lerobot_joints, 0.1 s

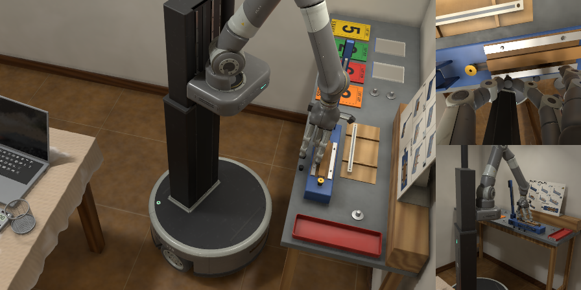R joints -44 22 -34 133 14 36 61, 433 86 102, 0 0 -100, 19 -98 0, 12, tips 0 -19 175, 30 97 175, 0 16 178, -30 97 175. Torso joints 784. Base. Camera 921 -1196 1495, -40 54 -74, 79 61 2
{"j1.pos": -43.9, "j2.pos": 21.7, "j3.pos": -33.8, "j4.pos": 133.0, "j5.pos": 14.2, "j6.pos": 35.9, "j7.pos": 61.3, "grip.pos": 8, "thumb_x.pos": 0.0, "thumb_y.pos": -18.9, "thumb_z.pos": 175.0, "index_x.pos": 30.3, "index_y.pos": 97.5, "index_z.pos": 175.4, "middle_x.pos": 0.0, "middle_y.pos": 16.3, "middle_z.pos": 177.8, "ring_x.pos": -30.3, "ring_y.pos": 97.5, "ring_z.pos": 175.4, "t1.pos": 784.1, "forward.pos": 0.0, "left.pos": 0.0, "turn_left.pos": 0.0}

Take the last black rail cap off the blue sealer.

{"j1.pos": -42.2, "j2.pos": 19.8, "j3.pos": -36.2, "j4.pos": 133.2, "j5.pos": 12.0, "j6.pos": 37.9, "j7.pos": 58.3, "grip.pos": 0, "thumb_x.pos": 0.0, "thumb_y.pos": -4.9, "thumb_z.pos": 169.5, "index_x.pos": 30.3, "index_y.pos": 95.1, "index_z.pos": 175.8, "middle_x.pos": 0.0, "middle_y.pos": -7.7, "middle_z.pos": 167.3, "ring_x.pos": -30.3, "ring_y.pos": 95.1, "ring_z.pos": 175.9, "t1.pos": 783.0, "forward.pos": 0.0, "left.pos": 0.0, "turn_left.pos": 0.0}
